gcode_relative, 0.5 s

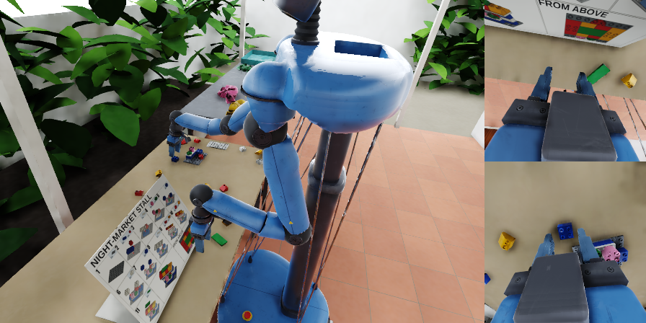R 675 -336 57, 16 -2 -99, -11 -99 0, 48. L 260 230 87, 0 0 -100, 0 -100 0, 50. Base. Camera -28 857 898, 21 -81 -55, -96 -28 5

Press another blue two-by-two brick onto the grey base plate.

T1 G91 G1 X-0.7 Y0.2 Z-30.1 A0.0 B-0.5 C0.0 S48.4
